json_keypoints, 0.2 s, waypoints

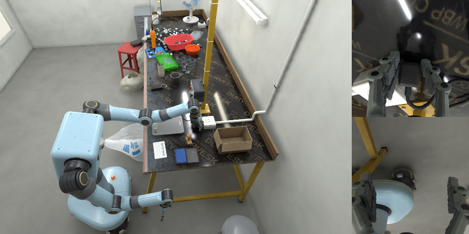R 465 -241 438, -24 0 -97, 0 -100 0, 104. L 765 176 772, 18 8 -98, -85 51 -11, 36. Camera 538 -746 1871, 6 68 -73, 99 -10 -1
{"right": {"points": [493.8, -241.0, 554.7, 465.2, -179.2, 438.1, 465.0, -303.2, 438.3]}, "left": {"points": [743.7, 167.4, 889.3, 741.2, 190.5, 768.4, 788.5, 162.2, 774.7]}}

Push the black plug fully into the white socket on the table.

{"right": {"points": [493.7, -241.1, 554.6, 465.1, -179.2, 438.1, 464.9, -303.2, 438.2]}, "left": {"points": [740.0, 167.1, 894.6, 753.3, 178.3, 775.4, 771.0, 169.5, 778.3]}}
